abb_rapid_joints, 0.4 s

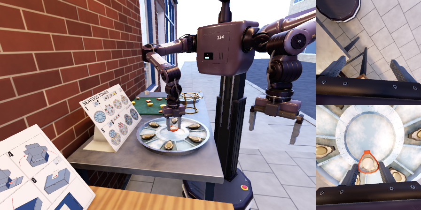R joints 83 17 -107 93 -71 -8 100, 427 -29 82, 0 0 -100, -91 41 0, 50. L joints -28 111 12 117 -66 8 126, 380 391 196, 0 0 -100, 0 100 0, 110. Torso joints 784. Base. Camera 974 535 482, -59 -74 -33, -77 63 -5
T_ROB_R: MoveAbsJ [82.7,16.6,-107.4,92.7,-70.7,-8.2,100.2], vmax, fine, tool0;
T_ROB_R: g_MoveTo 50.1;
T_ROB_L: MoveAbsJ [-27.8,110.5,11.6,117.3,-66.1,8.1,126.1], vmax, fine, tool0;
T_ROB_L: g_MoveTo 110.0;
Set_torso [784.5];
Set_base [0.0,0.0,0.0];

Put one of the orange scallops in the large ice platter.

T_ROB_R: MoveAbsJ [80.7,-0.4,-106.2,73.9,-71.6,-4.9,95.8], vmax, fine, tool0;
T_ROB_R: g_MoveTo 44.2;
T_ROB_L: MoveAbsJ [-27.8,110.6,11.7,117.5,-66.1,8.1,126.4], vmax, fine, tool0;
Set_base [0.1,0.1,0.0];
